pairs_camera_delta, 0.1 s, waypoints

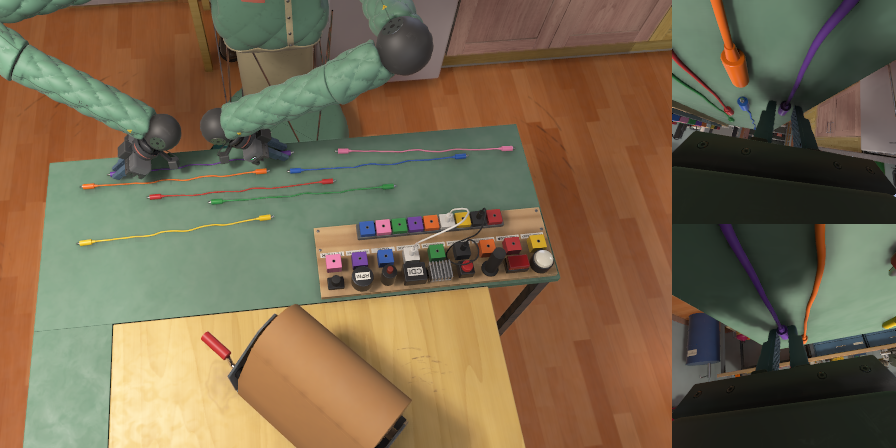R -564 -135 1650, -71 41 57, 16 89 -43, 13. L -142 -191 1688, 68 22 70, -16 -89 43, 23. Base. Camera 1451, 2 -44 -90

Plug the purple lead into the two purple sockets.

R: position x=+0 y=+0 z=+0 grip=-13 | L: position x=+0 y=+0 z=+0 rotation rx=-0.3 ry=+0.1 rz=+0.5 grip=-23 | base forward=+0 left=+0 turn_left=+0.0
